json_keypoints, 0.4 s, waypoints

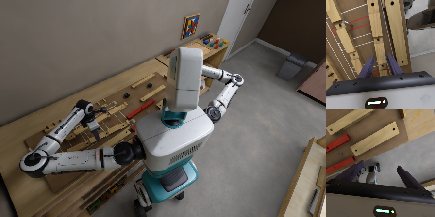R 360 -301 157, 0 0 -100, -30 -96 0, 128. L 359 320 78, 0 0 -100, -99 -13 0, 49. Base. Camera -257 309 984, 52 -39 -76, -50 -86 11
{"right": {"points": [360.1, -300.3, 277.0, 382.0, -230.1, 156.7, 338.1, -371.5, 157.2]}, "left": {"points": [358.5, 320.3, 198.4, 324.1, 315.4, 78.4, 392.9, 324.3, 78.4]}, "base": [0.0, 0.0, 0.000]}

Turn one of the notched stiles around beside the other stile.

{"right": {"points": [360.1, -300.4, 276.7, 382.0, -230.2, 156.4, 338.2, -371.6, 157.0]}, "left": {"points": [357.4, 323.7, 154.7, 323.1, 319.7, 34.6, 392.0, 328.7, 34.7]}, "base": [-0.1, 0.0, 0.000]}
